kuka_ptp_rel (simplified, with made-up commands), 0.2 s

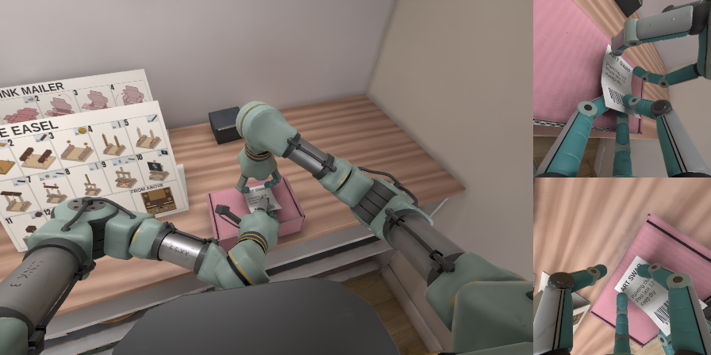R joints 55 12 -52 97 94 -138 -78, 546 -42 886, 25 5 -97, -95 -16 -26, 50, tips 0 -33 146, 28 17 147, -29 16 147. L joints 63 12 -108 124 35 -117 -44, 454 -59 874, 82 -28 -50, 47 -16 87, 0, tips 0 10 146, 6 -4 147, -4 -1 147. Torso joints 374. Base. Head -8 49. Camera 104 -11 1406, 65 -9 -75, -14 -99 0

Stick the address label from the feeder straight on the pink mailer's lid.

R: PTP_REL {A1 -1.21, A2 -0.10, A3 0.39, A4 -0.40, A5 -2.11, A6 1.20, A7 -1.77}
R: GRIP(50.1)
